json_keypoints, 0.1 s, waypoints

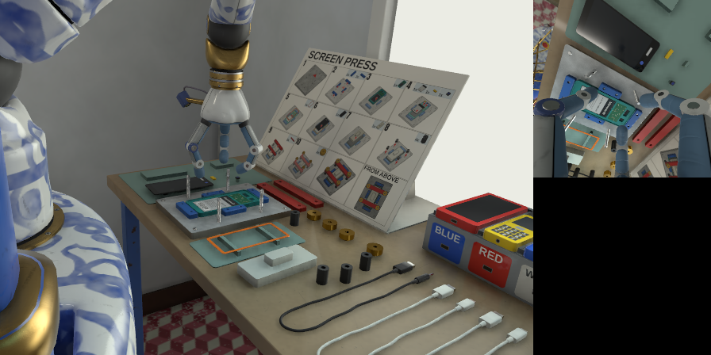R 364 -337 66, 1 0 -100, 25 -97 0, 62, tips 0 -47 147, 30 17 137, -30 17 137. Base. Camera -441 -117 359, 88 -33 -35, -33 -94 6
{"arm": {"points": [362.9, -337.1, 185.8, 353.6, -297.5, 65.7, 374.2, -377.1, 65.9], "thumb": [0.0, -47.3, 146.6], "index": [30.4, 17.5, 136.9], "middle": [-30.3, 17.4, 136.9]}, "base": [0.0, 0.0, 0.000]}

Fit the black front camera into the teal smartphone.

{"arm": {"points": [382.6, -350.6, 181.1, 377.6, -324.0, 60.9, 391.2, -377.8, 61.3], "thumb": [0.0, -32.7, 133.5], "index": [18.3, 10.7, 133.0], "middle": [-18.2, 10.6, 133.0]}, "base": [-0.8, 0.7, 0.000]}
